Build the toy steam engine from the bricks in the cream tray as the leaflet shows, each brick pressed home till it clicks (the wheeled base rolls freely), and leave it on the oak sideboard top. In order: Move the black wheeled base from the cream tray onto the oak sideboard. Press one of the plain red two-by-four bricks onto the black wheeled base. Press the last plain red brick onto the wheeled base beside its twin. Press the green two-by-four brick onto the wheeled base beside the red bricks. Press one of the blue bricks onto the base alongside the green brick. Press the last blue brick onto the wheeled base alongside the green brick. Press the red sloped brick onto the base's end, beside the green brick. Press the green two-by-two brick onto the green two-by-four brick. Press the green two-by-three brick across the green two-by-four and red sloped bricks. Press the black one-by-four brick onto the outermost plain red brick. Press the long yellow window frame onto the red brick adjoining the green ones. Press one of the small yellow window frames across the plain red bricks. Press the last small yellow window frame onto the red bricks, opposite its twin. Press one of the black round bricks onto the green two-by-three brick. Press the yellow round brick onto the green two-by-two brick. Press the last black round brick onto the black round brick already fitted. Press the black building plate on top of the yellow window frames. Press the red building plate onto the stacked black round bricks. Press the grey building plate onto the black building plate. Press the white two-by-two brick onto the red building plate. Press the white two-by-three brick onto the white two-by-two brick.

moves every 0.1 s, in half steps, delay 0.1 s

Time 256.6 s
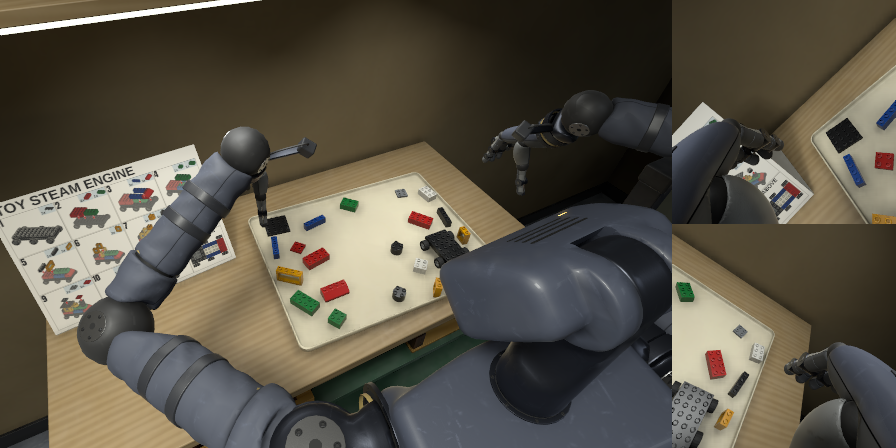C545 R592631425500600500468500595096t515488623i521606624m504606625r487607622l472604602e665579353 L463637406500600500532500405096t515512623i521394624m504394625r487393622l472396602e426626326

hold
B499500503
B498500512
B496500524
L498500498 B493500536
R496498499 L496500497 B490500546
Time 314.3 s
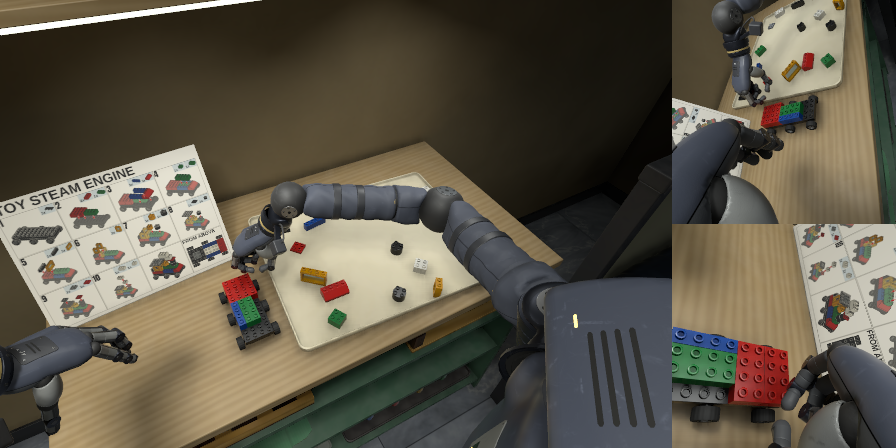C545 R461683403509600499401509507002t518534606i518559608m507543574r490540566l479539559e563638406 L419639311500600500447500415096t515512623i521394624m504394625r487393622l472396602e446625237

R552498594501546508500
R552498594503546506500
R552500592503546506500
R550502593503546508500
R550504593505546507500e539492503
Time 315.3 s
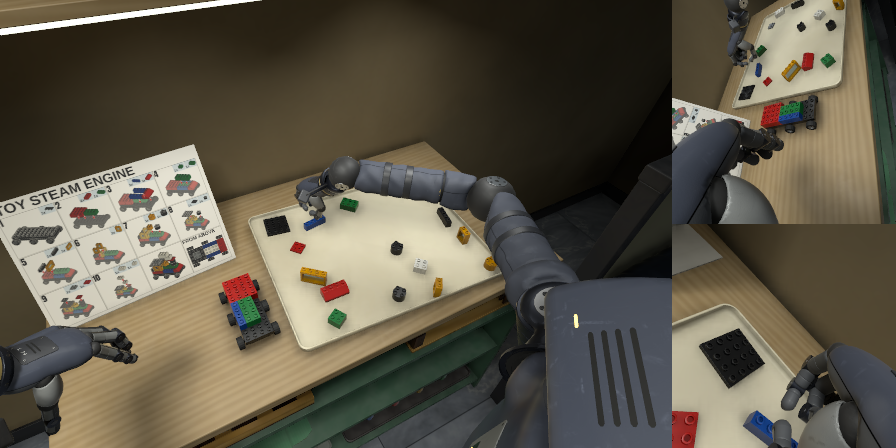C545 R488686452497600503438496578002t518534606i518559608m507543574r490540566l479539559e583636409 L419639311500600500447500415096t515512623i521394624m504394625r487393622l472396602e446625237

R508512513
hold
hold
hold
hold
R502518498502500500500
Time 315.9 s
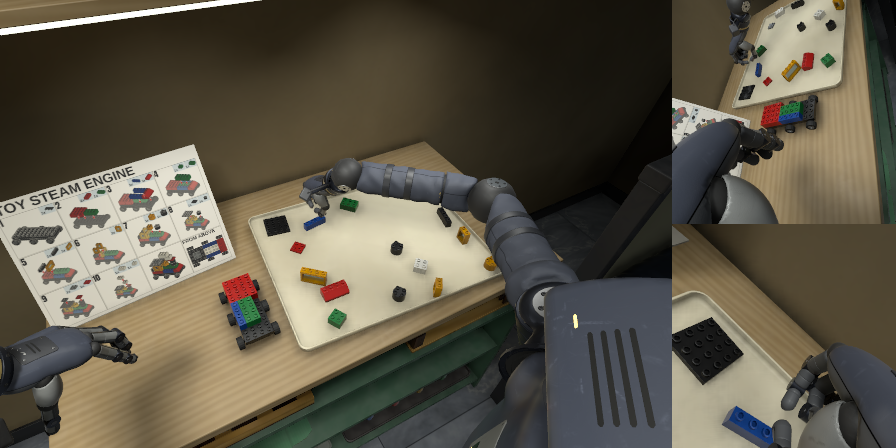C545 R489688454496600504442495581002t518534606i518559608m507543574r490540566l479539559e583637408 L419639311500600500447500415096t515512623i521394624m504394625r487393622l472396602e446625237

R502536498502502500500
R502538498
R502532500
R500524500
R500516500
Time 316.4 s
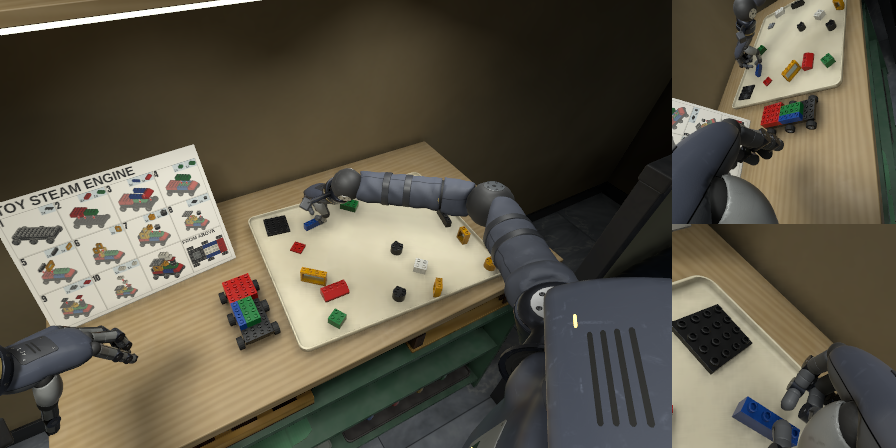C545 R489696454497600505442494581002t518534606i518559608m507543574r490540566l479539559e582640408 L419639311500600500447500415096t515512623i521394624m504394625r487393622l472396602e446625237

R500506500
hold
hold
Rt500503500i501495500
hold
Rt500503500i500495500
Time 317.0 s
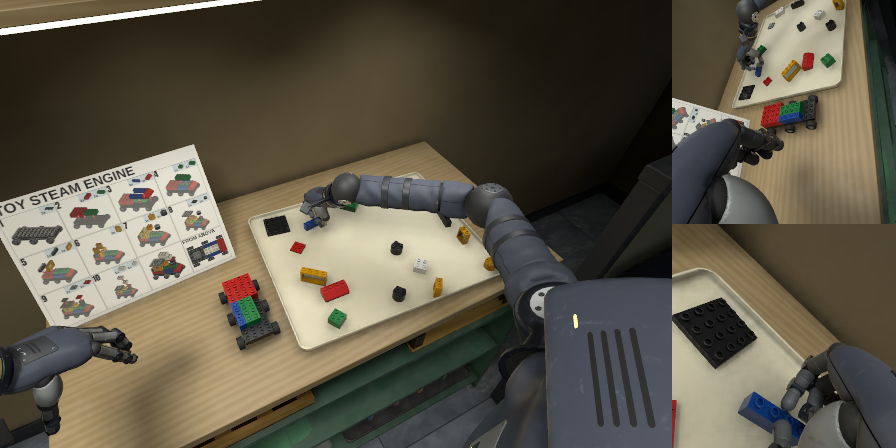C545 R489697454497600505442494581000t518536606i519557608m507543574r490540566l479539559e582640408 L419639311500600500447500415096t515512623i521394624m504394625r487393622l472396602e446625237

Rt500502500i500495500
Rt500502500
Rt500498500i500499500
Rt500500498i501497497r500500499
R498498496500498498500t500503497i501495496m500500497r500500497l500500498
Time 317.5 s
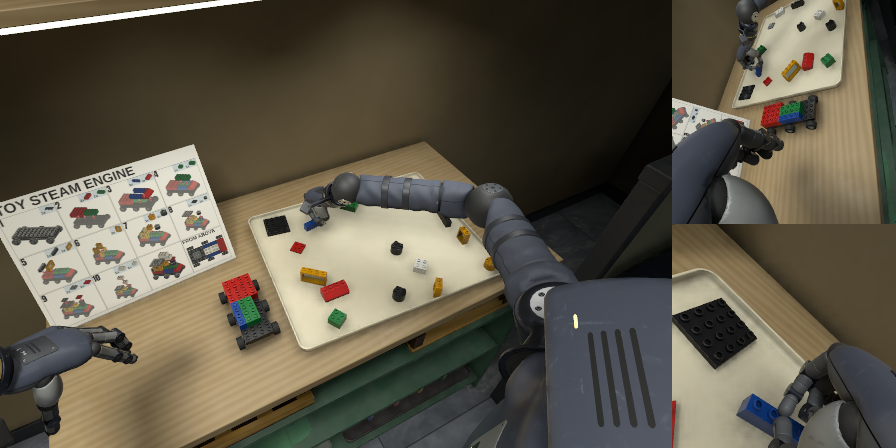C545 R489697454497600505442494581000t518537607i519553609m507543574r490540566l479539559e582640408 L419639311500600500447500415096t515512623i521394624m504394625r487393622l472396602e446625237

R491482477500488500500t500506497i501493496l501500497
R482464454500474500500i501494497m500500497r500500497
R473458427500460500500t501506498i501495498m500500497r500500497l501501498
R466464407500448500500t502505498i501497498m500500497r500500497l500500498
R463470400500444500500m500500497r500500497l500500498
